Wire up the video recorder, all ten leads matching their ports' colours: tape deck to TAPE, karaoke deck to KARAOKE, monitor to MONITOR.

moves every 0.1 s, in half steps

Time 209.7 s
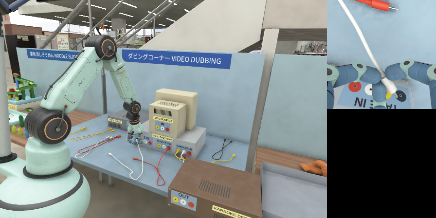C518 R468639517513597522428494569007t500491631i513506633m490503631e433504470

R572496472524568492500
R570500471523568491500
R572504470522568489500
R575506470522568486500
R575512470521566485500
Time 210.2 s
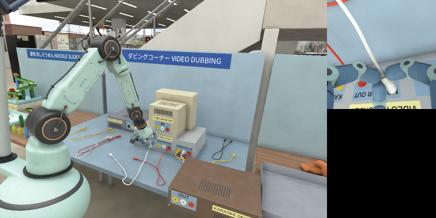C518 R489639510538589526482479596006t500491631i513506633m490503631e439505467

R567532480517560485500
R556550496512550486500
R539556513509534489500
R523548525505520494500
R510534525502508496500
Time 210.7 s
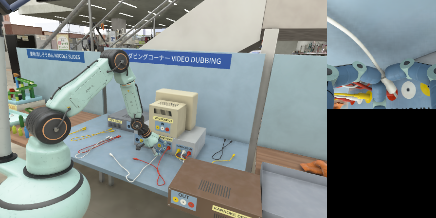C518 R502651512553583518513470595006t500491631i513506633m490503631e446518476

R506522518
hold
hold
hold
R498502511504502499500
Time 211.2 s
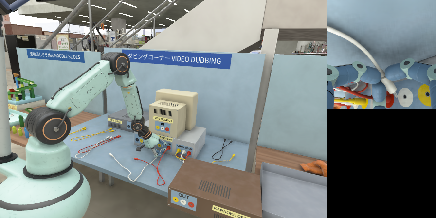C518 R502653513554582519513470595006t500491631i513506633m490503631e446521478

R498502521507502500500
R505502521
R513502515
R511500509
R505500504
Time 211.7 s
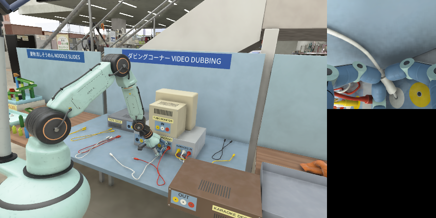C518 R504653517554582521513467594006t500491631i513506633m490502631e447523479

hold
hold
R501496502506500498500
R500492503512496496500
R499488498517484493500
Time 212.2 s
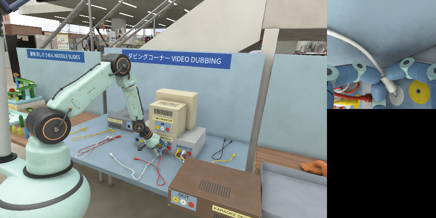C518 R503652518555579527510462592006t500490631i513506633m491501631e447523478

R502484496522472489500
R503482498525464487500
R504482499527462486500
R504480502527462486500
R505480504525464487500
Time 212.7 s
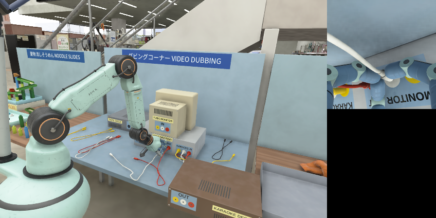C518 R504648517550563559477444580006t500490631i514505634m491499630e455524471

R505486506516476491500
hold
hold
R502498503
hold
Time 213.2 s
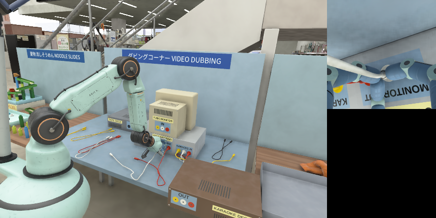C518 R504647517547559565470442575006t500490631i513507633m491499630e459525469

hold
hold
hold
hold
hold
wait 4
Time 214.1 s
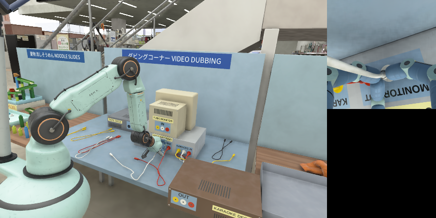C518 R504647517547559565470441575006t500490631i513507633m491499630e459525469

hold
hold
hold
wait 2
R504500505t500509495i484491488m511499493
R505500504t500511493i481489485m514498490
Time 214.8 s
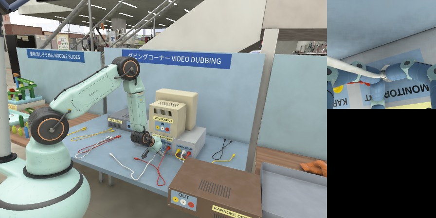C518 R504647517547559565470441575006t500490631i513507633m491499630e459525469

R509498509t500512492i480489484m515497489
R509498513
R510498517
R511500519502500499500
R512500516
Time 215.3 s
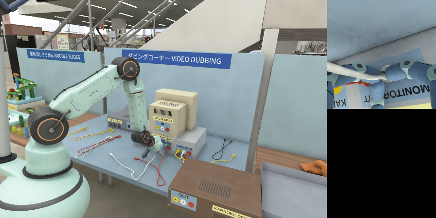C518 R505647518547559565470442575006t500490631i513507632m491498630e459525469

hold
hold
hold
R512498516502500499500
R514498519
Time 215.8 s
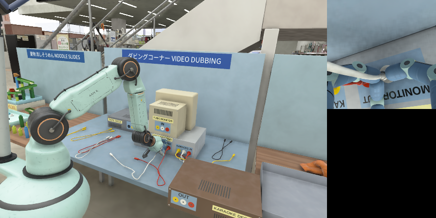C518 R505647519547559566469441575006t500490631i513506632m491498630e459526469

R513498515
R510498510i480490486
R506498505t500507495i485493490m510500493
R504498502502500499500t500497499i496499497m499506499
R504498499t500490502i504504500m492511503
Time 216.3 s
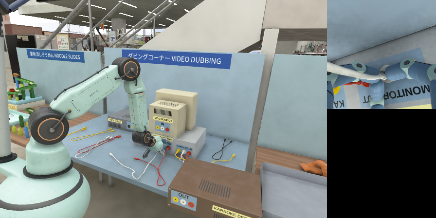C518 R505647519547559566469441574007t500489631i513506632m491499629e460526469

R502498496t500489502i505505500m490512503
R500494493t500490502i505505501m491508503
R499488491498502501500t500494501m496503502
R502478489494510509500i501500500m499501500
R506468488490518520500
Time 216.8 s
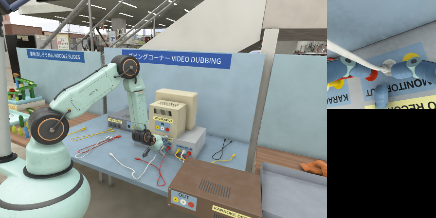C518 R506644517547561564472441576028t500477633i519511633m482510633e458522467

R502462489486524525500
R497460490484526529500t500501499i499500500
R494462492482528530500t500502499
R492466493482530530500t500503499
R491472494483530527500
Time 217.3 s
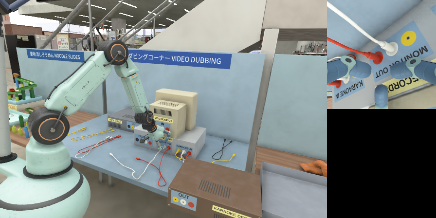C518 R505635514542580543508450586026t500478633i518511632m482510632e446508463

R492476496484526522500
R496486498489516513500
R499494498
hold
hold
